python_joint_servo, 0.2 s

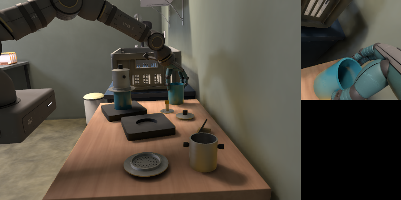R joints -31 57 -13 63 26 25 -20, 626 276 71, 0 0 -100, 89 46 0, 56, tips 13 5 104, 17 73 105, 3 74 105. Torso joints 526. Base. Camera 457 -654 282, 7 96 -27, 100 -8 -3
arm.servo_j([-0.547, 1.002, -0.223, 1.094, 0.448, 0.437, -0.342])
arm.gripper.move(0.056)
arm.move_thumb(0.013, 0.005, 0.104)
arm.move_index(0.017, 0.073, 0.105)
arm.move_middle(0.003, 0.074, 0.105)
torso.move(0.526)
base.move(0.000, 0.000, 0.000)

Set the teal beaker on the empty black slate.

arm.servo_j([-0.551, 0.947, -0.234, 1.119, 0.439, 0.468, -0.337])
arm.gripper.move(0.042)
arm.move_thumb(0.013, 0.019, 0.104)
arm.move_index(0.017, 0.064, 0.105)
arm.move_middle(0.004, 0.069, 0.105)
